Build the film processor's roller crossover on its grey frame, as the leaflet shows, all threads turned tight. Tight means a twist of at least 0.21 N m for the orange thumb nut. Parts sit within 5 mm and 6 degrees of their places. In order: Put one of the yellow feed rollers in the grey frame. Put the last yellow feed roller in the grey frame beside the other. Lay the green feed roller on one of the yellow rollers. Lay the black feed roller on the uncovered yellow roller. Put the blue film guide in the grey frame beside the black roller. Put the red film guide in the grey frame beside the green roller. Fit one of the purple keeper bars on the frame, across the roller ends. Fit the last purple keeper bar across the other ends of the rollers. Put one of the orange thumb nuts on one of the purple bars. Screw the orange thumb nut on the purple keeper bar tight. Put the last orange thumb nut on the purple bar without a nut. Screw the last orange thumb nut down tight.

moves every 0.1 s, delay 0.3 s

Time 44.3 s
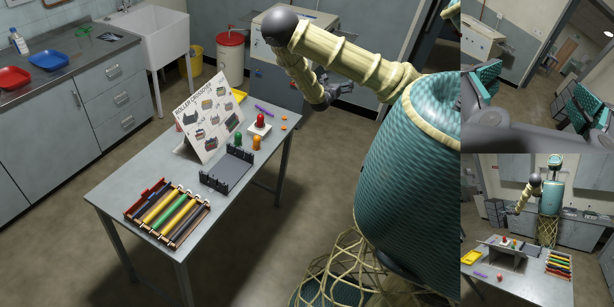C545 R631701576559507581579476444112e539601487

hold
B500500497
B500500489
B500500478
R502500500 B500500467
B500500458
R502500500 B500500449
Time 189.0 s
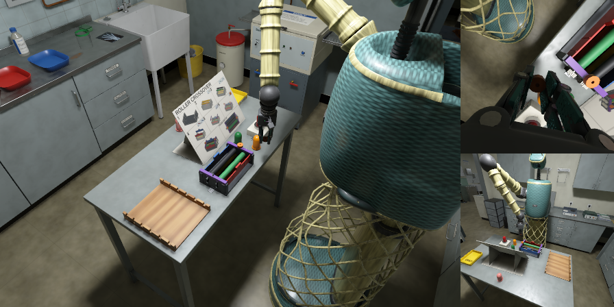C545 R540743523501600501401501514022e547578574

R460496471499481500500e488505483
R460496471499481500500
R460497471500481501500
R460497471500482501500
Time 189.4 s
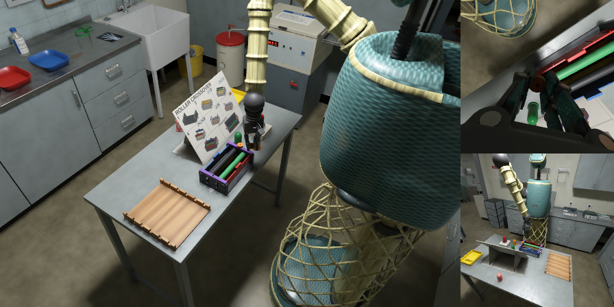C545 R523740509501600501401501484022e538573554

R462498472500482501500
R463500473499482501500
R464504474499483501500e485523493
R466508475500484500500e484523490
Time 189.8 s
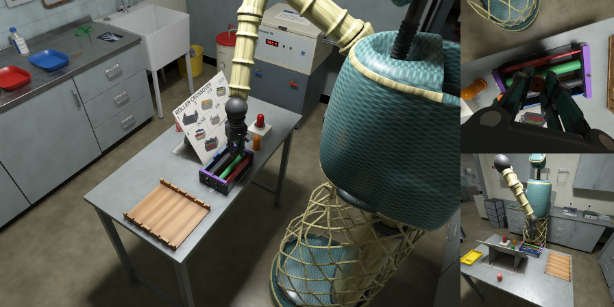C545 R506739496501600501410501457022e533580552

R471514478500486500500
R477519483500489501500
R487519491500494501500
R496515497
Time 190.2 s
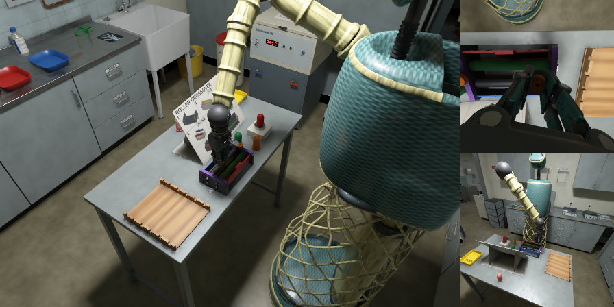C545 R490741484501600501424502435022e526591550

R500508500
hold
hold
R500501501
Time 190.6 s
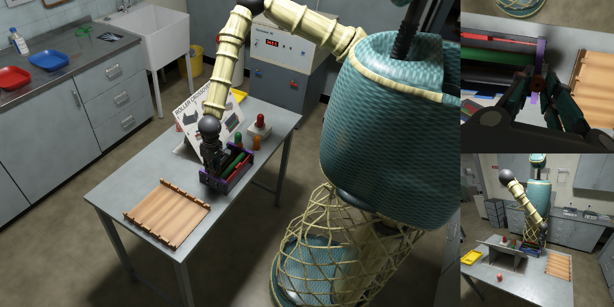C545 R483748479501600501431502427022e521600547

R500503501500501500500
R500504501500508500500
R500504500500515501500e499495491
R500504500500518501500e499494489
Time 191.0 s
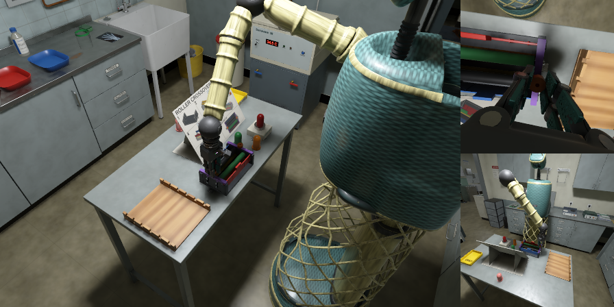C545 R483749480501600501431501427022e521600547

R500503499500519500500e498497489
R500503500500519500500
R500504500500517500500
R501503500500511500500
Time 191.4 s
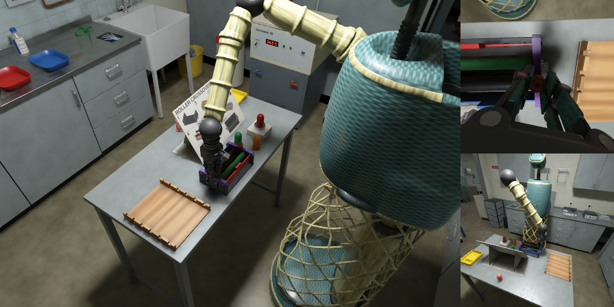C545 R483751480500600501419500442022e520600544

hold
hold
R500500500500521500500e500492489
R500500500500543500500
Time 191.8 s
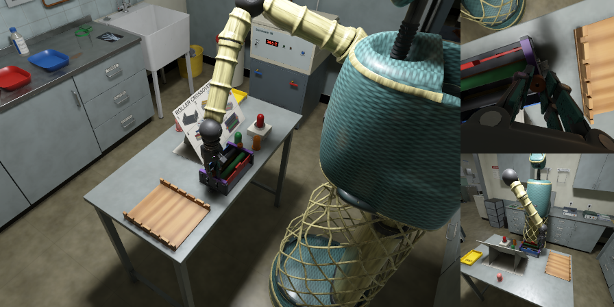C545 R483752480500600501407500463022e520599541

R500500500501550499500e500484471
R500500500500550499500
R500500500501551500500
R500500500501551500500e501486465
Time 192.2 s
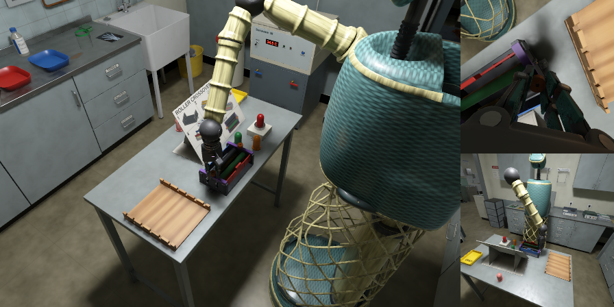C545 R483752480500600501400500494022e520596536

R500501500501550499500e502487465
R500501500501550499500
R500501500501548500500
R500501501501546500500e501495481
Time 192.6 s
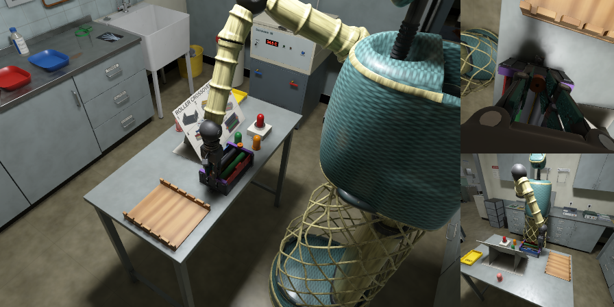C545 R483752480500600501425500566022e520589522

R500501501500544500500e500499493
R500501501500544500500e500500496
R500501500501543500500e500501500
R500501501501544500500e499502502
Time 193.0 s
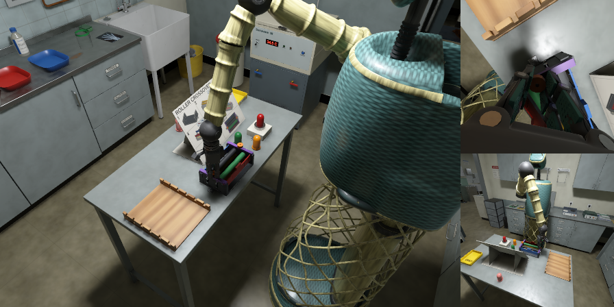C545 R483752480500600501488499599022e521586511

R500501501500544500500e499501500
R500501501500544500500e500500497
R500501501500544500500e500500497
R500501501500543500500e500500501
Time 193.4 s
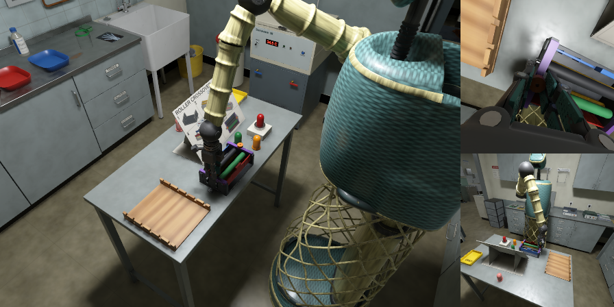C545 R483752480500600501553499585022e521586511

R500501501500543500500e499502502
R500501501500544500500e500501499
R500501501500544500500e500501498
R500501501500540500500e499501501
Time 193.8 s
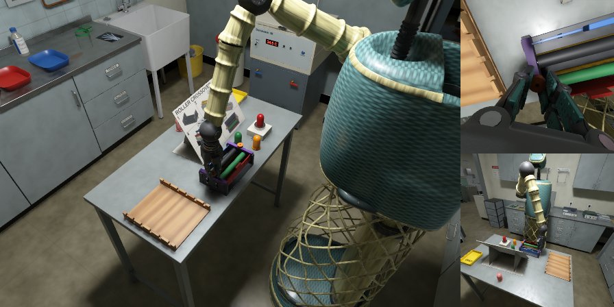C545 R483752480500600501594500534022e521585510

R500501501500530500500e499502503
R500501501500518500500
R500501501500508500500
Re499502505
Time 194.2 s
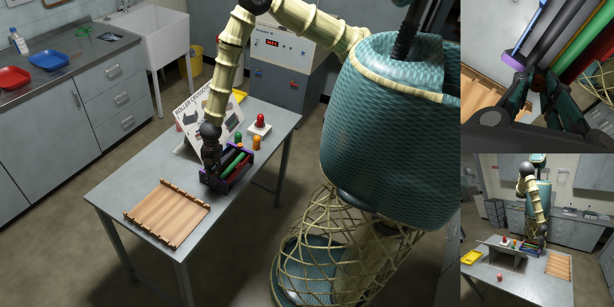C545 R483752480500600501595500469022e521585510

hold
hold
R500501501500499500512
hold
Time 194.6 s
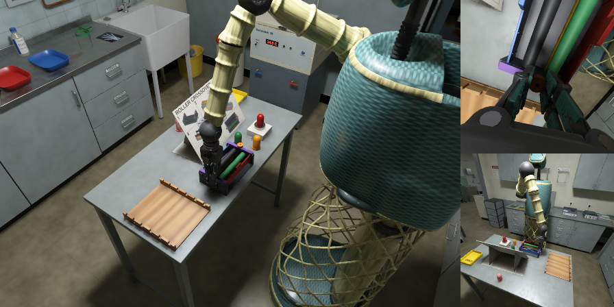C545 R483752480500600501589500453022e521586510

hold
R500499500500500500500
R500499500500493500500
R500500500500472500500
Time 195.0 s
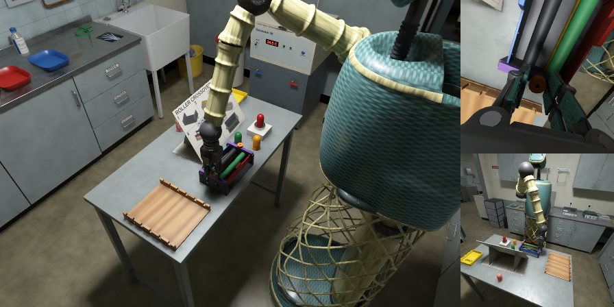C545 R483753480500600501589500454035e521586511

R500500499500454500500
R500500499500447500500e497512534
R500500500500446500500e498514535
R500499500499446500500
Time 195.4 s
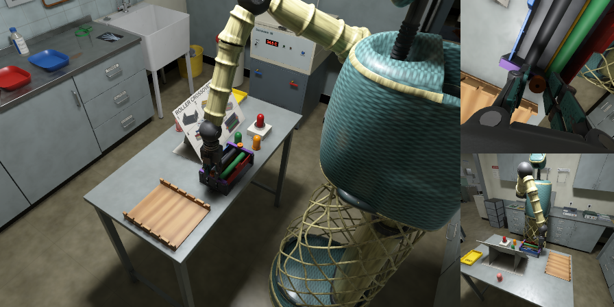C545 R483753480500600501596500471034e520587515

R500499500499446500500e500515534
R500500501500447500500
R500500499500446500500
R500500499500446500500
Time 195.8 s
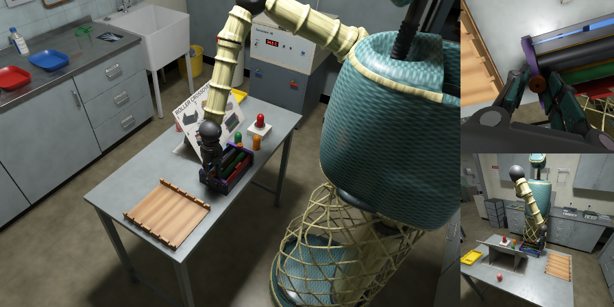C545 R483752480501600501586499551034e520593531

R500500500500446500500e501515523
R500500500499448500500
R500500500499449500500
R500499500500448500500e501512513
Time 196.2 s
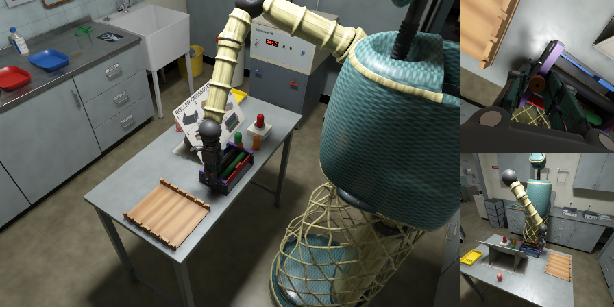C545 R483752480501600501521499598034e520601543

R500500499500448500500
R500500499500449500500
R500500500500449500500
R501500500499448500500
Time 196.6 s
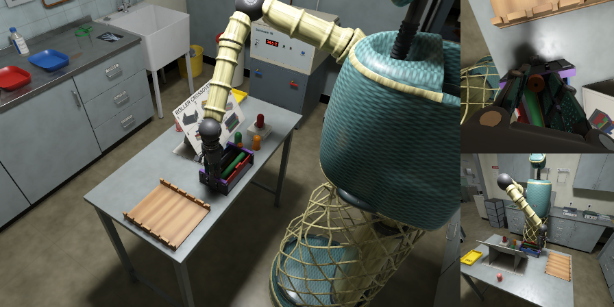C545 R483752480501600501445499584034e520607551

R500500500499448500500
R500499500500449500500e502513512
R500500500500449500500
R500500500500449500500
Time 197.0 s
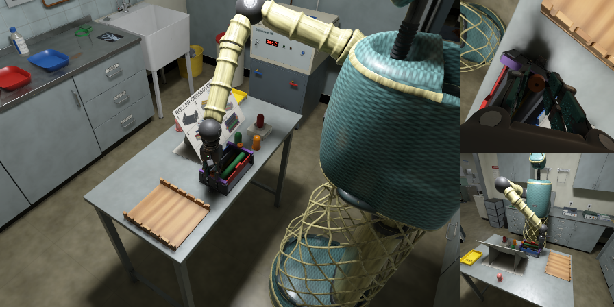C545 R483752480501600501402500520034e521612557

R500500500500448501500
R500500499500448500500
R500499499500448500500
R500499500500449500500
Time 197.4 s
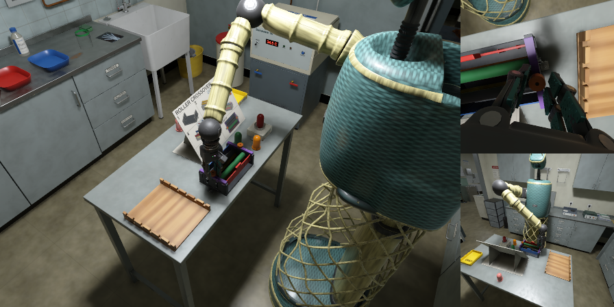C545 R483752480501600501417501445034e522617562

R500500500500450500500
R500500500500456500500
R500500500500470500500
R501500500500483500500
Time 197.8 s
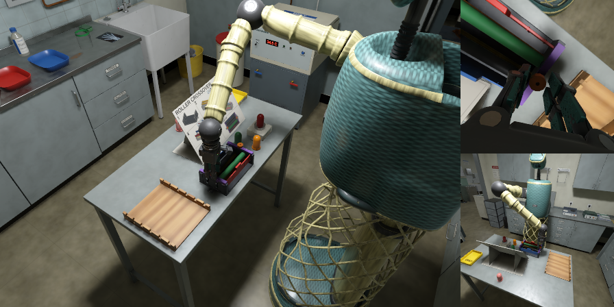C545 R483752480500600501481501402034e522620564

hold
R500500500500498500500
R500500499500500500465
hold
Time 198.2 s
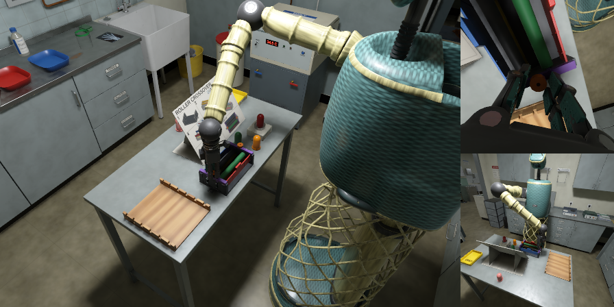C545 R483752480500600501529501404034e522621565

hold
R499499501
R499499501500501500500
R499499501500517500500
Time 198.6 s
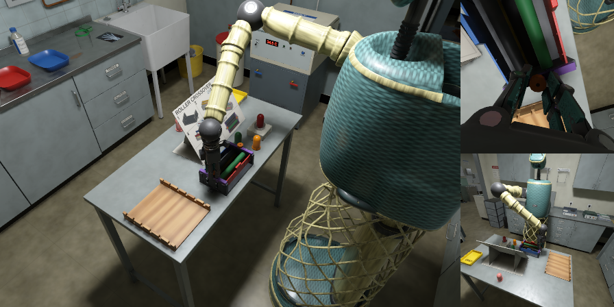C545 R483752480500600501530501405023e522621565

R499499501500537500500
R499499501500547500500
R499499501500550500500
R500500501500551500500e499493495
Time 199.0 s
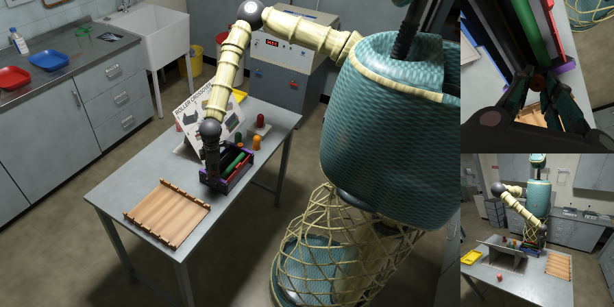C545 R483752480500600501520501402023e522621565

R500500501500551500500e497484486
R499500500500552500500
R499500500500552500500
R499500501500552500500e499489491
